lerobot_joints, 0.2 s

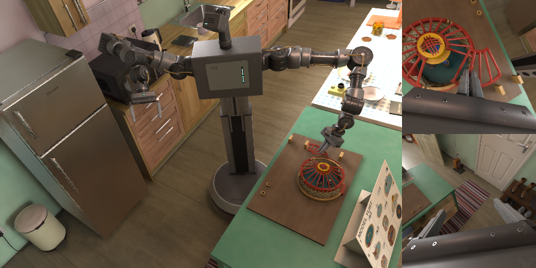R joints 4 118 22 144 -51 -5 -47, 443 -381 532, 75 16 -64, 37 -91 20, 110. L joints 79 87 -112 109 -40 14 -135, 359 447 162, 17 -48 -86, -91 -41 5, 4. Torso joints 903. Base. Camera 1461 110 1437, -69 -17 -70, -9 98 -15
{"right_j1.pos": 4.4, "right_j2.pos": 117.7, "right_j3.pos": 22.5, "right_j4.pos": 144.3, "right_j5.pos": -51.0, "right_j6.pos": -5.0, "right_j7.pos": -46.7, "right_grip.pos": 100, "left_j1.pos": 79.0, "left_j2.pos": 87.4, "left_j3.pos": -111.5, "left_j4.pos": 108.9, "left_j5.pos": -39.9, "left_j6.pos": 14.3, "left_j7.pos": -135.5, "left_grip.pos": 3, "t1.pos": 903.0, "forward.pos": 0.0, "left.pos": 0.0, "turn_left.pos": 0.0}

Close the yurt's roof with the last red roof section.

{"right_j1.pos": 4.5, "right_j2.pos": 117.6, "right_j3.pos": 22.5, "right_j4.pos": 144.3, "right_j5.pos": -51.1, "right_j6.pos": -5.0, "right_j7.pos": -46.7, "right_grip.pos": 100, "left_j1.pos": 77.1, "left_j2.pos": 89.8, "left_j3.pos": -111.9, "left_j4.pos": 107.3, "left_j5.pos": -31.8, "left_j6.pos": 14.8, "left_j7.pos": -130.5, "left_grip.pos": 0, "t1.pos": 903.0, "forward.pos": -0.1, "left.pos": 0.0, "turn_left.pos": 0.0}
